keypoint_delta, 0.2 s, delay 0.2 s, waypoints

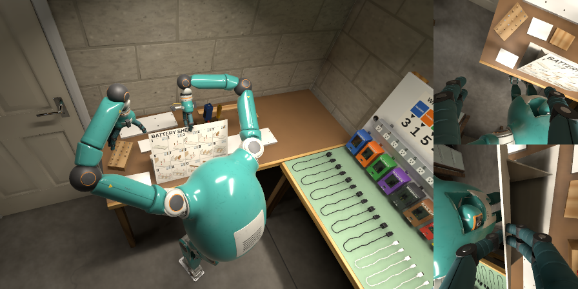R -20 964 893, 18 87 -45, -31 49 82, 0, tips 0 -8 144, 12 6 146, -12 6 146. L -269 840 695, 0 100 0, 76 0 65, 126, tips 0 75 145, 12 -74 147, -12 -74 147. Base. Camera 1234, 9 77 64, 99 -12 0

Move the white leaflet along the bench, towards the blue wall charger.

R513479468500498495497503502t500531479i500475485m500475485 L500500499501499501501499501 B500500500
